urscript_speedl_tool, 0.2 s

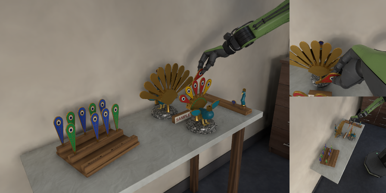R 245 293 1019, -51 85 -14, -39 -8 92, 0, tips 15 39 124, 24 54 125, 7 54 125, -11 40 57. Base. Camera 1317, -2 37 93, 100 6 0

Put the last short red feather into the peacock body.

speedl(in_tool([-0.133, -0.022, 0.017, 0.31, 0.00, -0.27]), a=5)
rq_move(255)
set_thumb([0.000, 0.000, 0.000])
set_index([0.000, 0.000, 0.000])
set_middle([0.000, 0.000, 0.000])
set_ring([0.000, 0.000, 0.000])
set_base([0.000, 0.000, 0.00])
